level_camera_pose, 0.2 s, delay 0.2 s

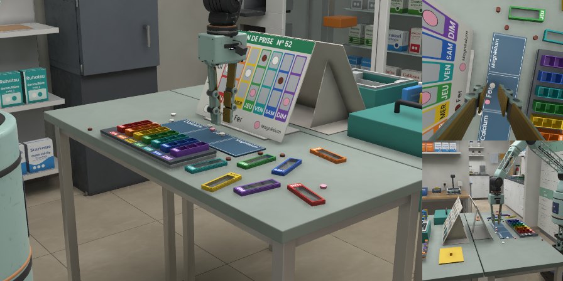R 27 479 1767, -1 100 0, -79 -1 -61, 32. Base. Camera 546, 0 30 95, 100 1 0
R507620692499600500421499439032 B500500500

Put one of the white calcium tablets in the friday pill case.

R507623692500600500421500439032
